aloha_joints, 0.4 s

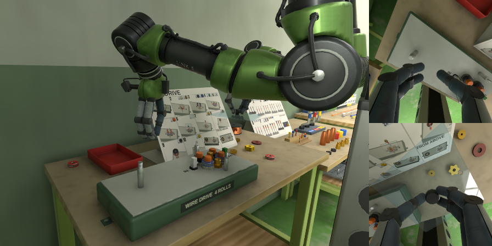R joints 22 -22 128 40 -100 104, 330 -248 193, -1 -1 -100, -45 -89 1, 16, tips 0 -16 144, 12 18 146, -12 17 146. L joints 12 -19 126 41 -100 104, 349 206 193, 0 0 -100, 28 -96 0, 22, tips 0 20 146, 12 -19 146, -12 -20 147. Torso joints 828. Base. Camera -65 609 360, 59 -77 -24, -79 -62 3
[0.208, -0.326, 2.195, 0.707, -1.750, 1.822, 0.18, 0.000, 0.020, 0.146, 0.012, -0.019, 0.146, -0.012, -0.020, 0.147, 0.383, -0.377, 2.233, 0.696, -1.738, 1.815, 0.13, 0.000, -0.016, 0.144, 0.012, 0.018, 0.146, -0.012, 0.017, 0.146, 0.828, 0.000, 0.000, 0.000]

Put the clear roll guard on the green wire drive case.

[0.208, -0.326, 2.195, 0.707, -1.750, 1.821, 0.17, 0.000, 0.020, 0.146, 0.012, -0.019, 0.147, -0.012, -0.020, 0.147, 0.087, -0.384, 2.216, 0.709, -1.754, 1.766, 0.01, 0.000, -0.003, 0.139, 0.012, 0.008, 0.142, -0.012, 0.004, 0.142, 0.828, 0.000, 0.000, 0.000]
